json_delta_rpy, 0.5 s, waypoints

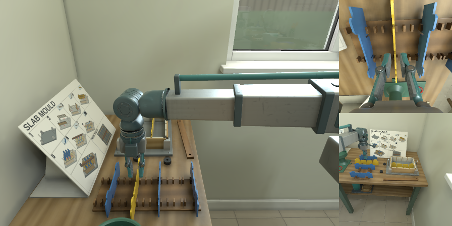R 187 731 101, 0 0 -100, 3 -100 0, 19. Base. Camera -334 623 567, 89 1 -45, 1 -100 1

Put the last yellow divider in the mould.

{"arm": {"position": {"x": 0.3, "y": 1.7, "z": -44.8}, "rotation": {"roll": 0.5, "pitch": 0.0, "yaw": 0.0}}, "base": {"forward": -0.1, "left": 0.0, "turn_left": 0.0}}
